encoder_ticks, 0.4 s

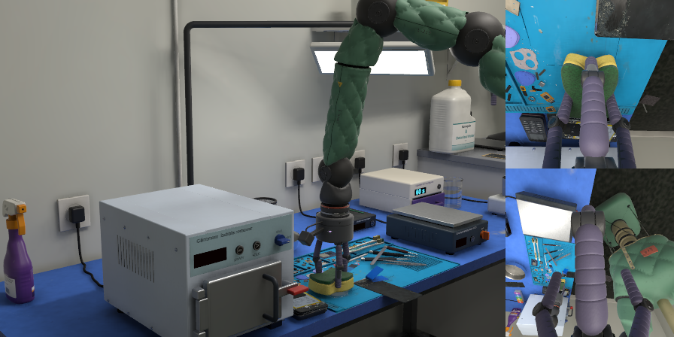R joints -36 34 6 85 -17 68 44, 487 89 1145, 0 0 -100, 0 -100 0, 102. L joints 77 21 21 109 -26 10 -67, 128 569 791, 0 0 -100, -26 -96 0, 54. Torso joints 264. Camera -1258 618 1307, 98 9 -19, 9 -100 -1
1643,2430,2118,3012,1850,2827,2546,102,2923,2288,2285,3293,1752,2161,1283,54,264

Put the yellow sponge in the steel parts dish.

1643,2429,2118,3012,1850,2827,2546,102,2946,2258,2346,3297,1681,2124,1334,52,264
